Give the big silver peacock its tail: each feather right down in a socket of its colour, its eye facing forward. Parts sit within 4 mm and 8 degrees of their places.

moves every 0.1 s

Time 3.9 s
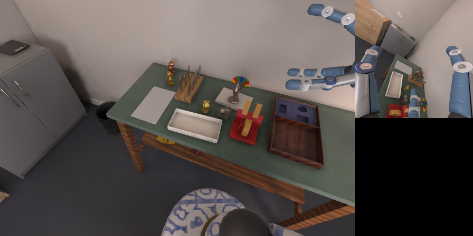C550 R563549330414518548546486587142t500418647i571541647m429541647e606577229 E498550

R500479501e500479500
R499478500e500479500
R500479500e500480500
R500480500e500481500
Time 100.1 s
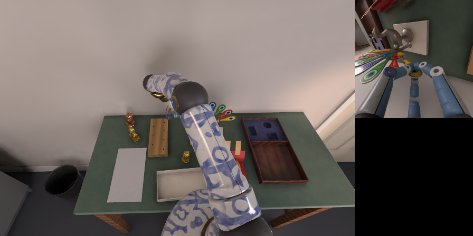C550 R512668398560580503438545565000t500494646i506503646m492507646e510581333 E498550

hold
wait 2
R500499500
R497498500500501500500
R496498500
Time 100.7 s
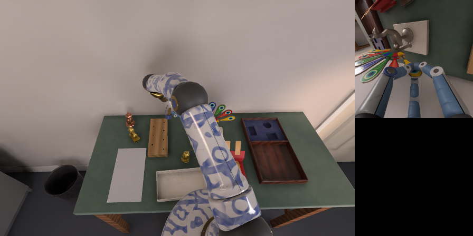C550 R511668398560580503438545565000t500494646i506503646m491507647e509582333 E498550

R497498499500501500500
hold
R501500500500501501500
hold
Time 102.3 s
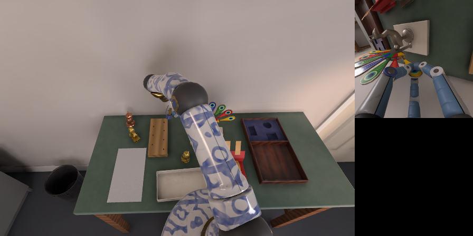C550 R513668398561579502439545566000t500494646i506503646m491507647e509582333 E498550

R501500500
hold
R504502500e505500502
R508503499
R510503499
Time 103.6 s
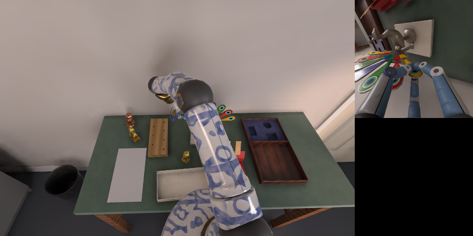C550 R517670397560580502439545565000t500495646i506503646m492507646e513580333 E498550

R502500501500501500500t500513492i483491488m518487488
R500499501t500505498i494497497m506495497
Rt500499500i500501500m499500500
Rt500499500i501501500m499501500
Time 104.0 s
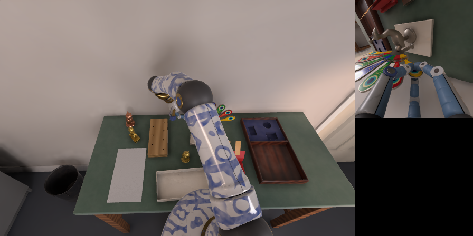C550 R517670397560580502439545566003t500493647i507503646m490509647e512581333 E498550

Rt500498499i501501499m499500499
Rt500498499i502501499m499500499
Rt500494500i505503500m496502499
Rt500490501i510506501m491503500
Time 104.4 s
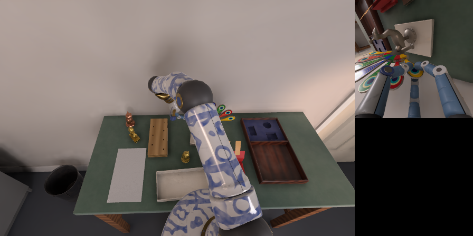C550 R517670397560580502439545566007t500490646i510505645m489509646e512581333 E498550

Rt500491501m492502500
Rt500494500i505504500m496500500
Ri501502500m500499500
R499500500
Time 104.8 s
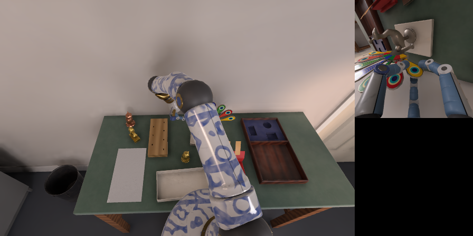C550 R517670397560580502439545566024t500481646i517510646m482510646e512581333 E498550

hold
hold
hold
R491495500t500495500i504502500m496502500
R481491499501499501500t500490500i509505500m491505500
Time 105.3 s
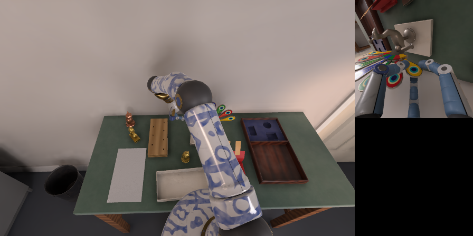C550 R516670397560580502439545566023t500480646i517510646m483510646e511581333 E498550

R474487492503498504500t500485500i513507500m487507500
R473484483506497507500t500483500i516509500m485509500
R482485474508497510500t500482500i516509500m484509500
R492488468509496512500t500482500i517509500m484510500
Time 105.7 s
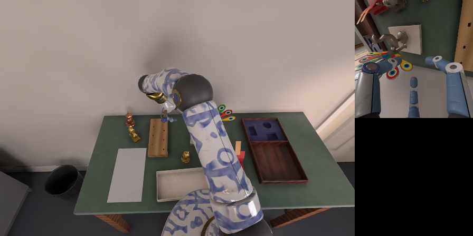C550 R505664393554584509434535566057t500463646i531518646m469518647e511569326 E498550

R500487467510495513500t500487500i512507500m488507500
R504483469510495514500
R508478472509495514500
R511474474508495514500
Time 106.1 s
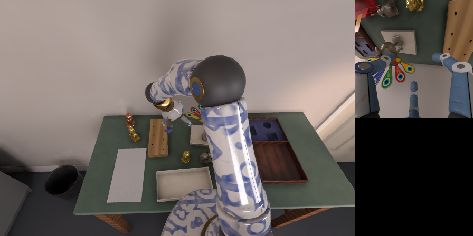C550 R505658380535590527424511564088t500447646i545526646m455526647e520548309 E498550

R513469477508495514500
R515465480508495514500
R516464482508494514500
R516464482508494514500
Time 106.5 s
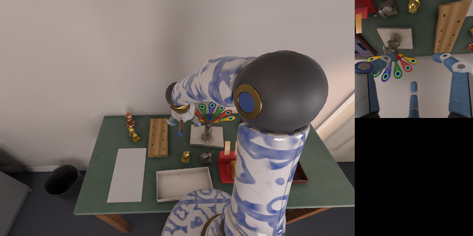C550 R511642369510590542419483556089t500447646i546526646m455526647e532535286 E498550

R515466483507495513500
R514470485507496512500
R511477489506497509500
R507484493504497506500
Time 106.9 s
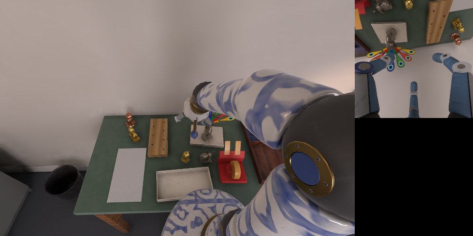C550 R516629363492585552421463548089t500447646i546526646m455526647e536531264 E498550

R503491497
hold
hold
hold
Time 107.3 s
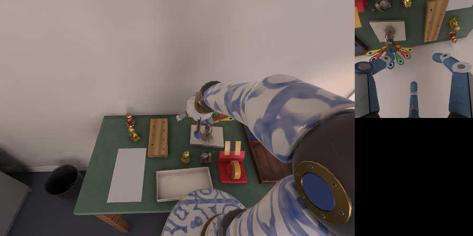C550 R517627362489584553421460546089t500447646i546526646m455526647e536531261 E498550

hold
hold
hold
hold
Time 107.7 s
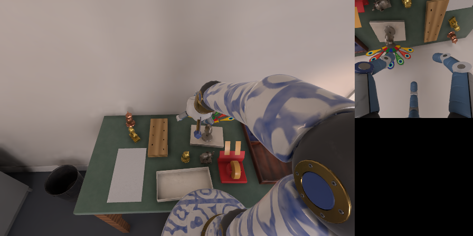C550 R517627362489584553421460546089t500447646i546526646m455526647e536531261 E498550

hold
hold
hold
hold
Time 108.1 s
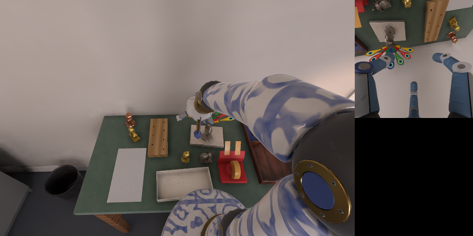C550 R517627362489584553421460546089t500447646i546526646m455526647e536531261 E498550

done
